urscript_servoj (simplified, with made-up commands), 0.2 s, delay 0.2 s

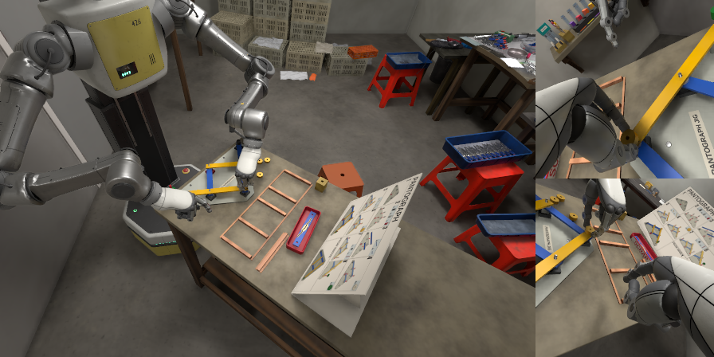R joints 24 58 -35 121 57 -61 8, 572 -252 108, 0 0 -100, 71 70 0, 0, tips 27 86 101, 31 119 131, 6 44 70, -11 41 63. L joints 48 31 -60 102 55 -58 3, 605 -14 61, 0 1 -100, -38 92 1, 8, tips 16 -34 134, 17 -68 134, 7 -49 68, -11 -47 60. Torso joints 722. Base. Camera 1032 -496 822, -37 55 -75, 81 58 3
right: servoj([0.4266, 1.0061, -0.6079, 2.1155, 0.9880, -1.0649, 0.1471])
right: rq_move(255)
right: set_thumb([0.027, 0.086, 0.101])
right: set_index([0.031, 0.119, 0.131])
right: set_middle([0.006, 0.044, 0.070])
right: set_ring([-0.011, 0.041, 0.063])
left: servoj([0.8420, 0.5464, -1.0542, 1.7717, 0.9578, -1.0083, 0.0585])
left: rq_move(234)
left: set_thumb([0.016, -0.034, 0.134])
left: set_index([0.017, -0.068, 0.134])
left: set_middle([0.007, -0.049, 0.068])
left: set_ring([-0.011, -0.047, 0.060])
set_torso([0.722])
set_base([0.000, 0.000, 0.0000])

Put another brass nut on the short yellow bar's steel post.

right: rq_move(254)
right: set_thumb([0.028, 0.085, 0.102])
right: set_middle([0.006, 0.044, 0.069])
right: set_ring([-0.011, 0.040, 0.064])
left: servoj([0.9492, 0.5514, -1.0768, 1.6474, 1.3627, -1.0083, -0.4623])
left: rq_move(255)
left: set_thumb([0.017, -0.049, 0.130])
left: set_index([0.019, -0.058, 0.131])
left: set_middle([0.007, -0.048, 0.068])
set_base([0.000, 0.000, 0.0002])
